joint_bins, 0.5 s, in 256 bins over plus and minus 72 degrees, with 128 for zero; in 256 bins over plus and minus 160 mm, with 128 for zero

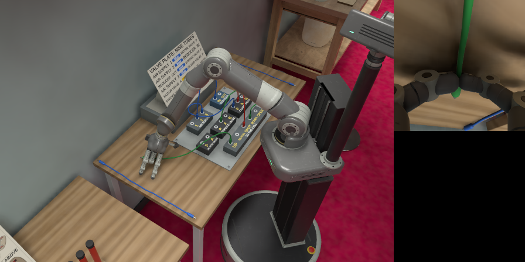R joints 33 55 10 100 9 7 -116, 660 -230 850, 38 -1 -93, 25 97 9, 0, tips 0 -12 158, 30 115 166, 0 8 161, -30 100 174. Torso joints 861. Base. Camera 664 963 2344, -14 -66 -74, -98 20 0

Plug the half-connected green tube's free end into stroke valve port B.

118 103 115 131 123 161 128 1 128 127 128 128 125 130 128 129 129 128 125 129 128 128 128 128
